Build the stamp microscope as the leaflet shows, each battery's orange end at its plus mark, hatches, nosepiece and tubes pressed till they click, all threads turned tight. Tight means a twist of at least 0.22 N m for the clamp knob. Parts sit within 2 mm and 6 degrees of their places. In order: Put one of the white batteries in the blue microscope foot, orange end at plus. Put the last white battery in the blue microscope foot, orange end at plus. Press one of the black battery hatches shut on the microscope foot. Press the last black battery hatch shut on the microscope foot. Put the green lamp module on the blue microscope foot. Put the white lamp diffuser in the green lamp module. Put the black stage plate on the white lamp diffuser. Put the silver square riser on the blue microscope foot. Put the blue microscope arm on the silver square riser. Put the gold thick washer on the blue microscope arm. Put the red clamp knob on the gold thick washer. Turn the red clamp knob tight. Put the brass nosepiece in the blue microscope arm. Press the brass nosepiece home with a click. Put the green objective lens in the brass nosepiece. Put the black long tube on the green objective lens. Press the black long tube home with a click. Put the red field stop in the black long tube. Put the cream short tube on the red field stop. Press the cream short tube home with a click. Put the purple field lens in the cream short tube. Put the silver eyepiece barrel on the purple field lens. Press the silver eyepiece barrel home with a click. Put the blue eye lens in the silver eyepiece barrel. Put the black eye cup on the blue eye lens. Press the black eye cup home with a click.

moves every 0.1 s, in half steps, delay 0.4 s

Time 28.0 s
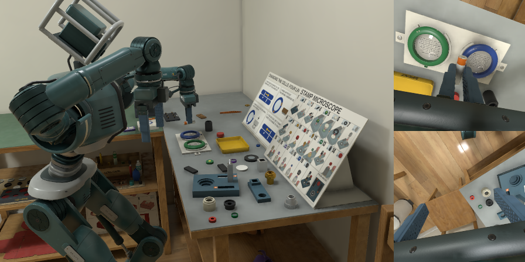C519 R466583489500600500519500598110e416549437 L484630645501600501477499597013e429582695

L526486387498506501500e608442423
L529488388498506501500
L533488390498508501500
L536488391498508501500
L537488390498508501500
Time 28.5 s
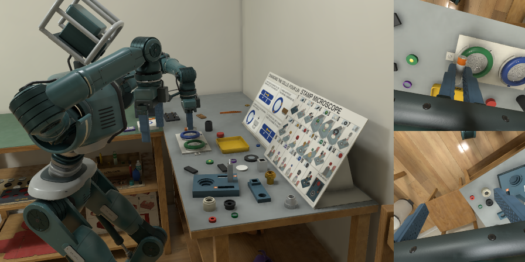C519 R466583489500600500519500598110e416549437 L487626614500600501484499599013e458568683

L540488391497506499500
L540488391497506499500e549482394
L539488393500506500500
L539488393500508500500
L540488391498508501500
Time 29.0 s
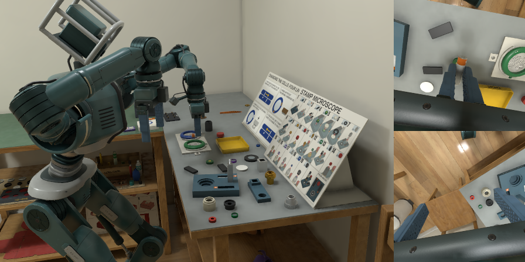C519 R466583489500600500519500598110e416549437 L495623585500600501491499600013e481559658

L540488391497508499500
L539500393499506498500
L538514399499506498500
L533540411498506501500
L527564431
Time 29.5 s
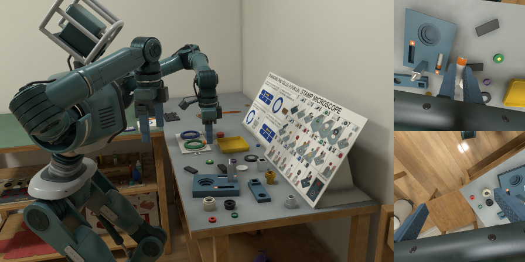C519 R466583489500600500519500598110e416549437 L505619556499600501497499600013e491556629

L519582457499502498500
L511586475499502498500
L506570490
L502546496
L500526500
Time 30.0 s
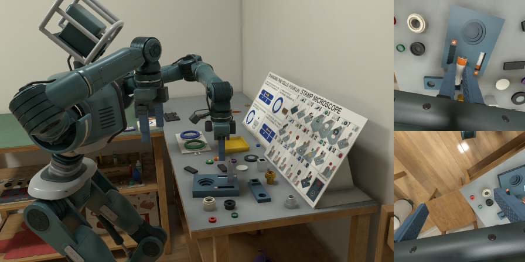C519 R466583489500600500519500598110e416549437 L514626532499600501502499600013e492563603

L501512502
L501504502
hold
hold
hold
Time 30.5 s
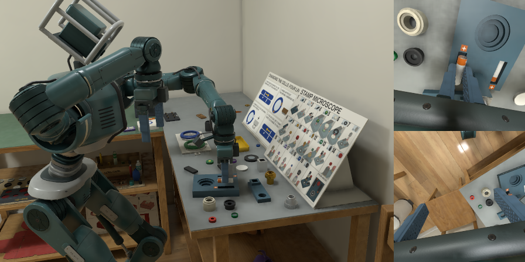C519 R466583489500600500519500598110e416549437 L515642528500600500503500600013e492572598

L502510499
L504520500
L503522501
L501516502
L500510500
hold
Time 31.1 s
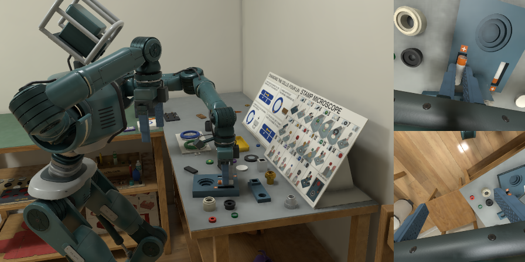C519 R466583489500600500519500598110e416549437 L515644528500600500503500600013e492573598

hold
hold
L500500500500500500510
L500500500500500500506
hold
hold
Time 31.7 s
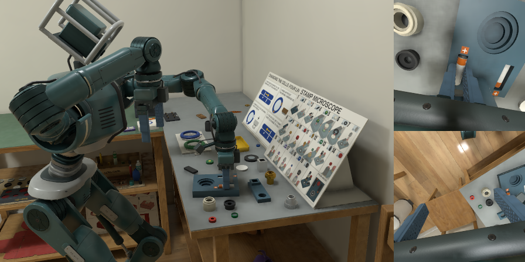C519 R466583489500600500519500598110e416549437 L516647528500600500503500600013e492575598

hold
hold
L498480501
L494464506500504500500
L476468519499514498500
L459482533499526498500
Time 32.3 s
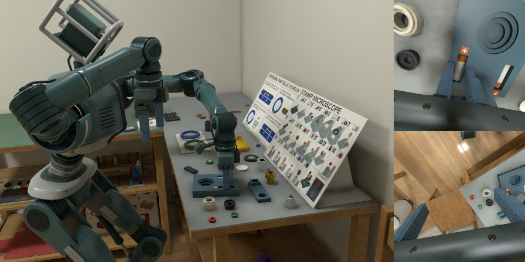C519 R466583489500600500519500598110e416549437 L516647528500600500503500600019e492575598

L448492542500534500500
L445498544501538502500
L445502544501538502500e501482546
L449502547500536500500e500482547
L457500546500536500500
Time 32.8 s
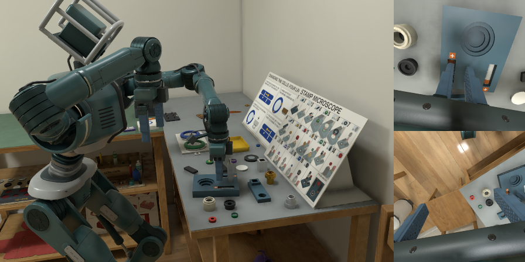C519 R466583489500600500519500598110e416549437 L510641534501600500516500599019e493570604

L469500546500536500500
L482502545501536502500
L494502545501536502500
L507502547500538500500
L517502548500538500500
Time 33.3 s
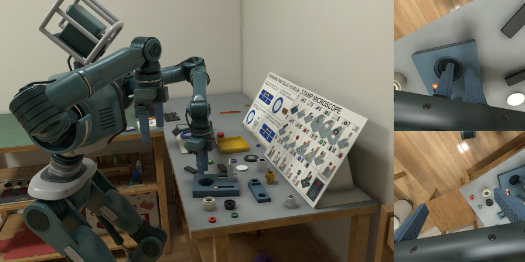C519 R466583489500600500519500598110e416549437 L497641546501600500549500587019e494566617

L530502547500536500500
L542502547500536500500
L550502549502536499500
L553500547502536499500
L551500544500534500500
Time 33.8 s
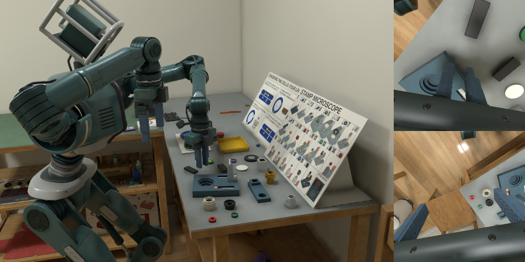C519 R466583489500600500519500598110e416549437 L498641558500600499576500565019e493567630

L547502540500532500500
L533504529500522500500
L520506518500514500500
L510504508
L505502504
